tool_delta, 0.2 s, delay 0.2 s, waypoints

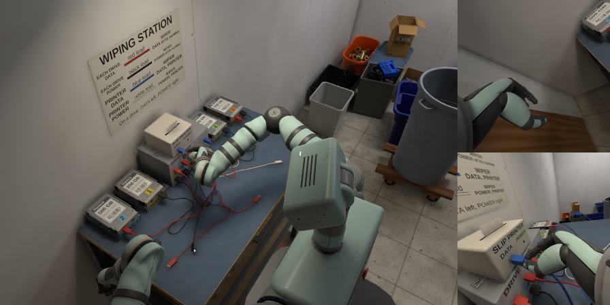R -153 971 945, -72 50 48, 55 1 83, 0, tips 15 32 104, 17 45 105, 5 37 58. L -284 899 391, -2 98 -17, 99 0 -14, 16, tips 13 -19 104, 13 -59 105, 6 -36 62. Base. Camera 1132, 0 71 70, 100 0 0

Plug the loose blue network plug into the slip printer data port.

R502500504500500500501t499509497i499489496m500500496 L500499501500500500500t500500500i500500500m500499500 B500500500
